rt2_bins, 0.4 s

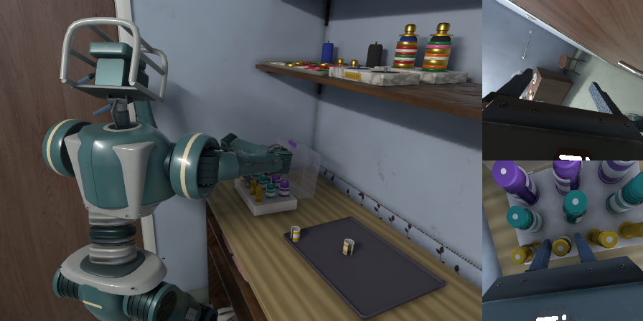R 545 -209 81, 26 -34 -90, -80 -60 0, 45. L 243 329 451, -49 75 -44, 45 -22 -87, 110. Base. Camera -659 -573 667, 88 30 -36, 32 -95 1

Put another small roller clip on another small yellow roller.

0 126 126 172 128 128 128 150 128 128 128 128 128 128 0 128 128 128
